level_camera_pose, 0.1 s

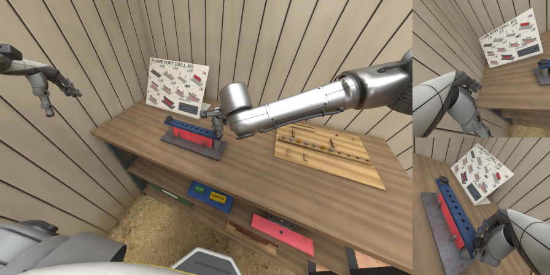R 49 389 437, 0 100 -1, -11 1 99, 21, tips 15 31 134, 27 68 135, 6 68 135, -11 45 61. L -458 227 400, 0 100 0, 12 0 -99, 104, tips 9 10 133, 25 -112 135, 6 -113 135, -11 -113 131. Base. Camera 511, 0 69 72, 100 0 0
R512597359500600499489501599021t500500500i500500500m500500500r500500500 L385557350500600500512500401104t500500500i500500500m500500500r500500500 B500500500

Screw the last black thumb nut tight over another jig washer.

R512597359501600498511501599006t503532488i496482493m500486493r499502499
